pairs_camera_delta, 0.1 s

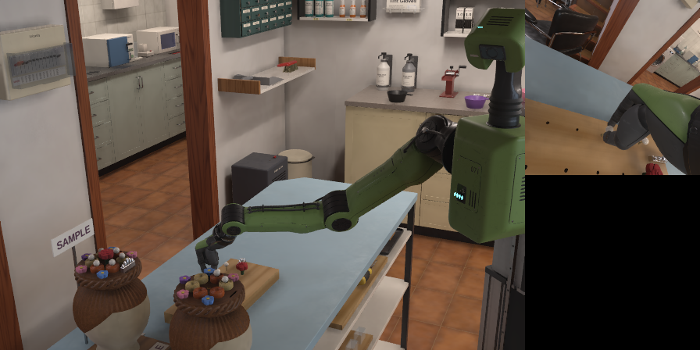R -156 285 1813, 3 94 33, -70 -22 68, 2, tips 15 34 124, 16 57 126, 7 43 70, -10 40 62. Base. Camera 1734, -3 -94 -33

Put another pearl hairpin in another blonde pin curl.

position x=-1 y=-29 z=-14 rotation rx=+0.0 ry=+2.2 rz=+0.7 grip=-2 thumb thumb_x=+1 thumb_y=+12 thumb_z=-4 index index_x=+2 index_y=-13 index_z=-5 middle middle_x=+0 middle_y=+0 middle_z=-3 ring ring_x=+0 ring_y=+0 ring_z=-3 | base forward=+0 left=+0 turn_left=+0.0
